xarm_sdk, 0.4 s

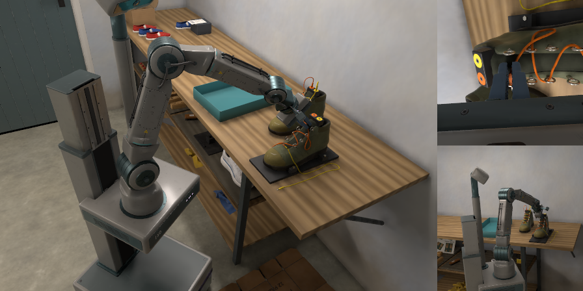R 487 426 164, 46 52 -72, -40 -61 -69, 5. Base. Camera 645 -578 820, -35 70 -62, 88 48 4
arm.set_servo_cartesian([487.1, 425.6, 164.4, -136.4, -4.2, -37.4])
arm.set_gripper_position(40)
base.move(0.0, 0.0, 0.0)

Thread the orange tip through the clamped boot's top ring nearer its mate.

arm.set_servo_cartesian([482.5, 429.6, 162.7, -136.7, -3.2, -36.8])
arm.set_gripper_position(3)
